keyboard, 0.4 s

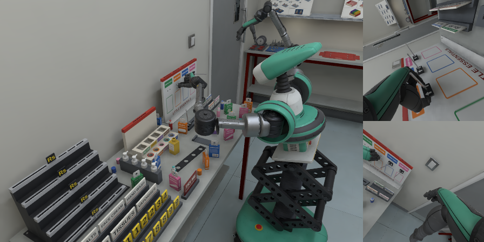R 401 438 1741, 0 100 0, -85 0 52, 96, tips 15 -12 123, 21 106 124, 4 106 125, -13 107 122, -28 104 102. L -19 649 1547, -81 33 48, -51 0 -86, 18, tips 15 -25 124, 14 -69 125, 7 -46 63, -10 -43 56, -22 -42 50. Base. Camera 1675, -2 51 86, 100 3 0

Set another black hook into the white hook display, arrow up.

L> a5 r1 w4 k2 x16
